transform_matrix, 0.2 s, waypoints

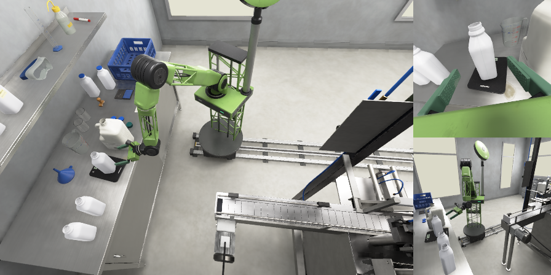R 900 -139 1080, 65 -70 -28, -73 -68 0, 104. Camera 971 685 2177, -38 -36 -85, -61 79 -6
matrix: 0.192 -0.732 0.653 0.900 -0.204 -0.681 -0.703 -0.139 0.960 0.001 -0.280 1.080; gripper: 0.104

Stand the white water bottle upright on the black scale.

done
